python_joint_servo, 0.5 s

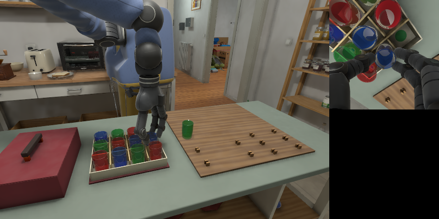R joints 118 37 -124 111 -67 14 34, 723 -214 75, 0 0 -100, -60 80 0, 34, tips 0 -28 177, 15 29 178, -15 27 178. Torso joints 602. Base. Camera 1199 -387 404, -82 39 -42, 42 91 1
arm.servo_j([2.056, 0.645, -2.165, 1.944, -1.165, 0.250, 0.597])
arm.gripper.move(0.034)
arm.move_thumb(0.000, -0.028, 0.177)
arm.move_index(0.015, 0.029, 0.178)
arm.move_middle(-0.015, 0.027, 0.178)
torso.move(0.602)
base.move(0.000, 0.000, 0.000)

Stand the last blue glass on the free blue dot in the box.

arm.servo_j([2.054, 0.645, -2.165, 1.943, -1.164, 0.248, 0.596])
arm.gripper.move(0.040)
arm.move_thumb(0.000, -0.032, 0.177)
arm.move_index(0.015, 0.032, 0.178)
arm.move_middle(-0.015, 0.031, 0.178)
